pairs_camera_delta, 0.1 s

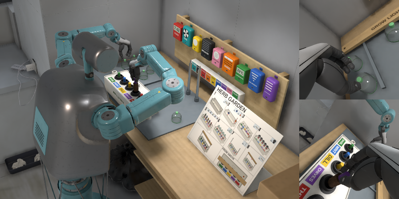R -73 -108 1937, -1 83 56, -50 -49 71, 7, tips 16 35 125, 24 56 126, 6 57 126. L -155 -278 2345, -1 83 56, -71 39 -59, 31, tips 15 -24 125, 23 -70 125, 7 -70 125. Base. Camera 1193, 1 -82 -57

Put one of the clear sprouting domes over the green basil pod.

R: position x=+0 y=+4 z=+2 rotation rx=+1.0 ry=-0.8 rz=+1.2 grip=-7 thumb thumb_x=+0 thumb_y=+8 thumb_z=-2 index index_x=-1 index_y=-4 index_z=-1 middle middle_x=+0 middle_y=-5 middle_z=-2 | L: position x=+0 y=+11 z=+7 grip=-9 thumb thumb_x=+0 thumb_y=-7 thumb_z=-1 index index_x=+0 index_y=+4 index_z=+0 middle middle_x=+0 middle_y=+5 middle_z=+0
